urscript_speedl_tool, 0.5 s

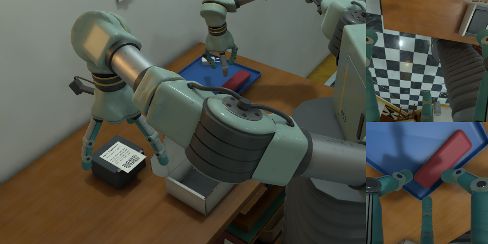R 64 862 1296, 9 99 11, 91 -4 -41, 49, tips 0 -32 146, 28 16 146, -28 16 146. L -158 583 628, 0 100 0, 0 0 100, 142, tips 0 82 147, 71 -41 147, -71 -41 147. Base. Camera 963, -6 65 76, 100 9 0

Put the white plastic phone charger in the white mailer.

speedl(in_tool([0.175, -0.139, 0.035, 0.22, -0.03, -0.53]), a=5) # right
rq_move(167) # right
set_thumb([0.000, 0.000, 0.000]) # right
set_index([0.000, 0.000, 0.000]) # right
set_middle([0.000, 0.000, 0.000]) # right
speedl(in_tool([0.000, 0.000, 0.000, 0.00, 0.00, 0.00]), a=5) # left
rq_move(0) # left
set_thumb([0.000, 0.000, 0.000]) # left
set_index([0.000, 0.000, 0.000]) # left
set_middle([0.000, 0.000, 0.000]) # left
set_base([0.000, 0.000, 0.000])
